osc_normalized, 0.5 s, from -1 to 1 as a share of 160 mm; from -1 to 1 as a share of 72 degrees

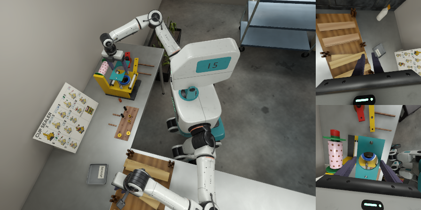R 452 -381 256, 0 0 -100, -91 42 0, 91. L 484 379 307, 51 0 -86, 75 -50 44, 25. Base. Camera 231 449 1209, 1 -46 -89, -98 16 -9

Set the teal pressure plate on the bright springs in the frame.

[-0.002, -0.001, -0.370, 0.003, -0.004, -0.001, -0.27, 0.000, 0.000, 0.000, 0.000, 0.000, 0.000, 0.60, 0.000, 0.000, 0.000]
